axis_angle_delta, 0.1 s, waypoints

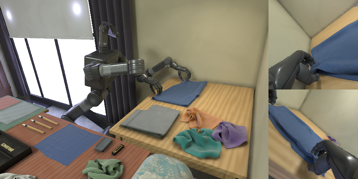R 468 17 811, 28 -6 -96, 93 -21 29, 36, tips 15 22 124, 21 73 125, 4 73 125, -13 73 122, -28 75 109. L 671 317 815, 31 -4 -95, -94 13 -31, 36, tips 15 -21 125, 21 -73 126, 4 -73 125, -13 -73 121, -27 -75 110. Base. Camera 694 -1288 1413, -28 88 -40, 96 27 -7

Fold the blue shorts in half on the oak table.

right position: -0.6 0.1 0.3; rotation: 0.14 0.99 0.07 4.1; gripper: 3.8; thumb: 0.0 -0.1 0.0; index: 0.0 0.1 0.0; middle: 0.0 0.1 0.0; ring: 0.0 0.1 0.0; little: 0.0 0.2 0.0
left position: -0.9 0.1 0.3; rotation: 0.09 1.00 0.00 5.0; gripper: 3.9; thumb: 0.0 0.1 0.0; index: 0.0 0.0 0.0; middle: 0.0 -0.1 0.0; ring: 0.0 -0.1 0.0; little: 0.0 -0.1 0.0
base: 0.1 0.0 0.0
